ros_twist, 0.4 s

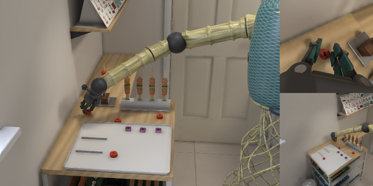R 1039 -28 50, 48 -38 -79, -62 -78 0, 37. Base. Camera 286 1757 1049, 22 -88 -43, -97 -24 0

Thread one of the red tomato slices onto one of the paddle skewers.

twist: {linear: {x: -0.106, y: -0.059, z: 0.186}, angular: {x: -0.01, y: -0.02, z: 0.18}}
gripper: {position: 0.027}
cmd_vel: {linear: {x: 0.000, y: 0.000}, angular: {z: 0.000}}
